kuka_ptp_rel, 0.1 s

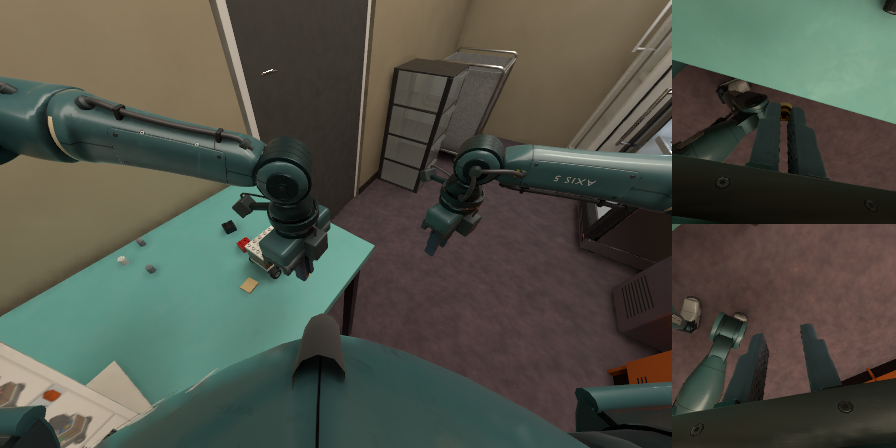R joints 95 58 -101 115 -90 83 23, 410 -242 113, 0 -1 -100, 56 -83 1, 30. L joints 108 23 -106 119 101 -74 -33, 339 41 147, -1 0 -100, 82 -57 -1, 8. Torso joints 291. Base. Head -3 46. Camera 110 -4 500, 70 -4 -72, -5 -100 0

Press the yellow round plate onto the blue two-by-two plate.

L: PTP_REL {A1 -0.83, A2 0.21, A3 -0.37, A4 -4.33, A5 0.13, A6 -0.46, A7 -5.11}
L: GRIP(0.4)
